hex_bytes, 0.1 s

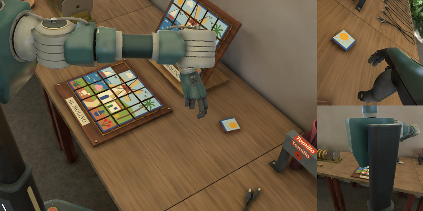R 137 961 954, -3 100 4, 40 5 -91, 72, tips 15 3 124, 24 90 125, 6 90 125, -10 41 66, -22 40 59. Base. Camera 1848, 0 71 71, 100 -1 0

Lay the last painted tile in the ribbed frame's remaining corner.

90A8CD8007E980984C41D80080080080080080080080080080080080080B7F3807800800800
